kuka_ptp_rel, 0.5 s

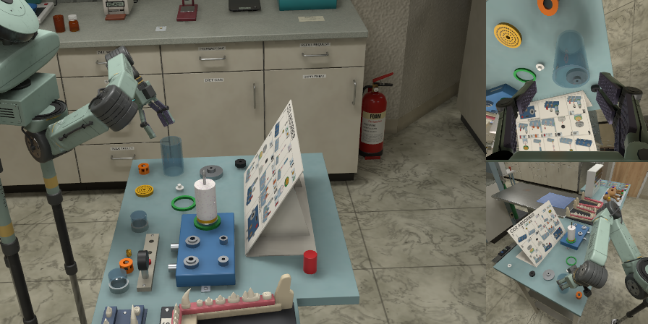R joints 28 118 -62 138 -75 104 -56, 501 197 159, 49 -9 -87, 18 98 0, 88. Torso joints 612. Base. Camera 1231 -1505 1090, -23 83 -50, 97 24 -3

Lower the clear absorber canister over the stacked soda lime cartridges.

PTP_REL {A1 -1.82, A2 0.20, A3 -1.39, A4 0.78, A5 -0.76, A6 -0.33, A7 1.45}
